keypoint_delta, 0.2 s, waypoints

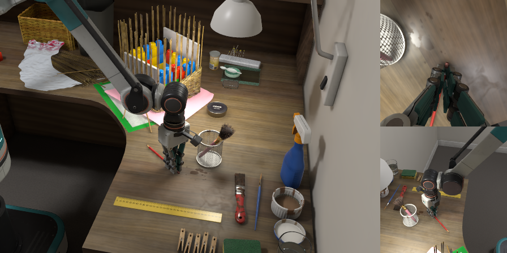R -17 892 960, 0 100 0, -76 0 -65, 7. Camera 1661, 2 61 79, 100 -4 0

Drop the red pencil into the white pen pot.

R500488502497499493507499501
